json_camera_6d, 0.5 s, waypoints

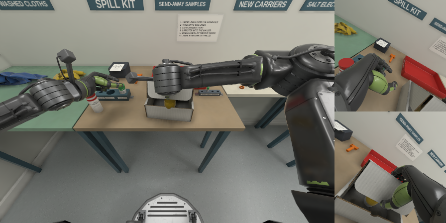R 7 -99 491, 5 38 93, 11 -92 37, 71, tips 15 5 125, 21 91 126, 4 92 125, -12 89 121, -27 91 109. L -209 -123 484, 71 -4 70, 59 58 -56, 16, tips 15 -25 124, 15 -68 125, 7 -44 74, -10 -40 66, -21 -39 60. Base. Head 0 46. Camera 1259, 0 -69 -72
{"right": {"position": [0.007, -0.099, 0.491], "rotation": [-0.992, -0.088, 0.086, 0.114, -0.922, 0.369], "gripper": 0.071, "thumb": [0.015, 0.005, 0.125], "index": [0.021, 0.091, 0.126], "middle": [0.004, 0.092, 0.125], "ring": [-0.012, 0.089, 0.121], "little": [-0.027, 0.091, 0.109]}, "left": {"position": [-0.209, -0.123, 0.484], "rotation": [0.385, -0.811, -0.441, 0.589, 0.584, -0.559], "gripper": 0.016, "thumb": [0.015, -0.025, 0.124], "index": [0.015, -0.068, 0.125], "middle": [0.007, -0.044, 0.074], "ring": [-0.010, -0.040, 0.066], "little": [-0.021, -0.039, 0.060]}, "base": [0.000, 0.000, 0.000], "head": [-0.001, 0.802]}

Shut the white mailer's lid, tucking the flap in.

{"right": {"position": [0.007, -0.071, 0.499], "rotation": [-0.992, -0.089, 0.093, 0.109, -0.964, 0.242], "gripper": 0.053, "thumb": [0.015, 0.010, 0.125], "index": [0.021, 0.086, 0.126], "middle": [0.004, 0.089, 0.125], "ring": [-0.012, 0.087, 0.121], "little": [-0.027, 0.087, 0.109]}, "left": {"position": [-0.211, -0.126, 0.484], "rotation": [0.386, -0.811, -0.440, 0.589, 0.584, -0.559], "gripper": 0.016, "thumb": [0.015, -0.025, 0.124], "index": [0.015, -0.068, 0.125], "middle": [0.006, -0.043, 0.074], "ring": [-0.010, -0.041, 0.066], "little": [-0.021, -0.039, 0.060]}, "base": [0.000, 0.000, 0.000], "head": [-0.003, 0.803]}
